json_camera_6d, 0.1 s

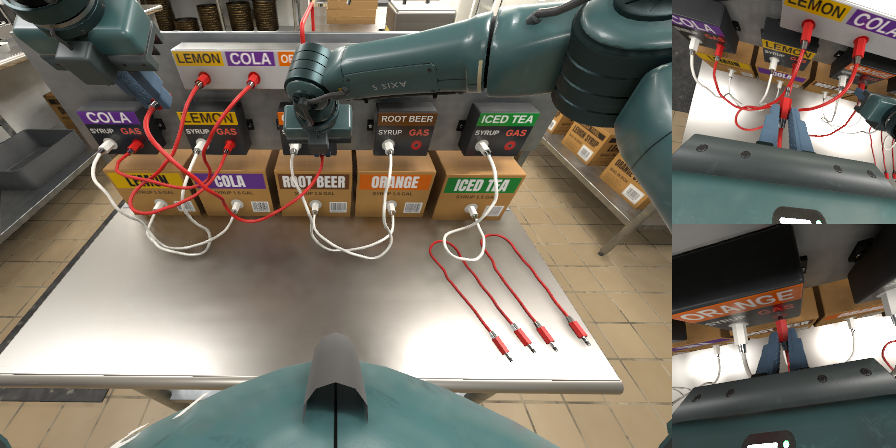R -28 -151 560, 1 18 98, 100 0 -1, 12. L -251 -174 378, 0 22 98, 100 1 0, 14. Base. Head 0 46. Camera 521, 0 -70 -72
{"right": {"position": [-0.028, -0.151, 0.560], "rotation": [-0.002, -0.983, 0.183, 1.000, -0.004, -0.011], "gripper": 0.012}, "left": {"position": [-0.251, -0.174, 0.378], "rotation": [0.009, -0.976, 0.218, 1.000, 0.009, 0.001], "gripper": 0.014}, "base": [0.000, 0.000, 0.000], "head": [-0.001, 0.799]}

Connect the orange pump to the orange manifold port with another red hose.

{"right": {"position": [-0.028, -0.159, 0.567], "rotation": [-0.002, -0.986, 0.167, 1.000, -0.004, -0.010], "gripper": 0.000}, "left": {"position": [-0.251, -0.175, 0.379], "rotation": [0.009, -0.976, 0.220, 1.000, 0.009, 0.000], "gripper": 0.000}, "base": [0.000, 0.000, 0.000], "head": [-0.003, 0.798]}
